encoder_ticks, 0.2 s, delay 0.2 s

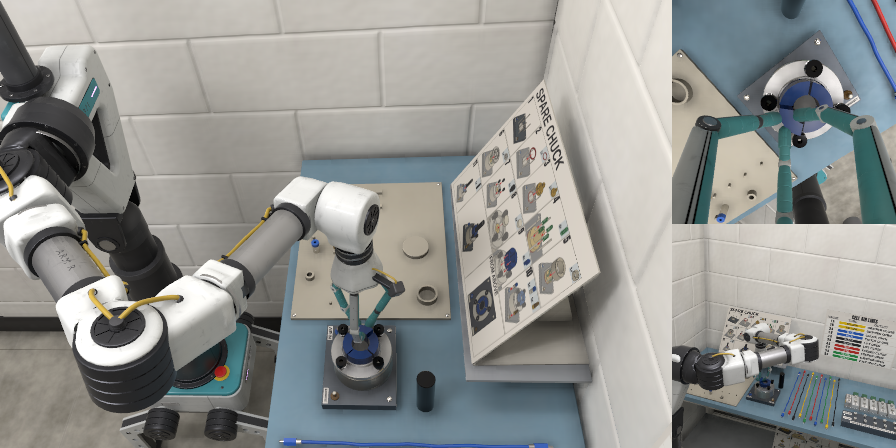R joints 101 53 -110 119 88 -80 -138, 519 -241 97, 1 -6 -100, -92 -39 1, 13, tips 0 -9 199, 15 10 199, -9 6 199. Torso joints 410. Base. Camera 591 -821 1073, -10 64 -76, 99 5 -9
3199,2652,800,3402,3048,1139,483,13,0,-9,199,15,10,199,-9,6,199,410,0,0,2048

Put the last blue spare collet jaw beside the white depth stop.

3189,2652,796,3402,3037,1146,485,0,1,-4,198,2,0,194,-3,7,197,410,0,0,2048
